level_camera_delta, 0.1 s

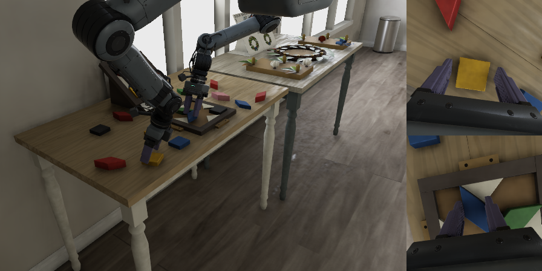R -64 556 1225, -24 92 -32, -80 0 60, 39. L -193 569 934, -36 93 10, 25 0 97, 77. Base. Camera 603, -1 48 88, 100 2 0

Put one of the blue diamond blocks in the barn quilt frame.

R500505500500500500491 L501505500 B500500500
